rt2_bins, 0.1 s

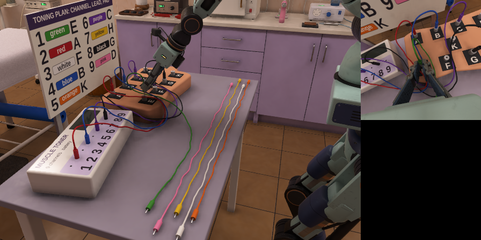R 679 113 125, 57 6 -82, 9 -100 -1, 11. Base. Camera 133 965 549, 38 -78 -49, -90 -44 -1

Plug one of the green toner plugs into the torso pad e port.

0 128 128 125 128 128 128 254 128 128 128
